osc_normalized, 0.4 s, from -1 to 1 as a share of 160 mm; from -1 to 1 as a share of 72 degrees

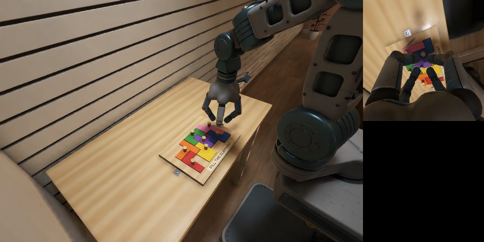R 416 73 873, 0 1 -100, -46 89 1, 29, tips 0 -24 157, 24 0 157, 0 24 158, -24 0 158. Camera 176 522 1302, 52 -53 -67, -73 -68 -3

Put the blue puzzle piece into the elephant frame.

[-0.003, 0.000, 0.488, -0.001, -0.004, -0.001, 0.64, 0.000, 0.000, 0.000, 0.000, 0.000, 0.000, 0.000, 0.000, 0.000, 0.000, 0.000, 0.000]
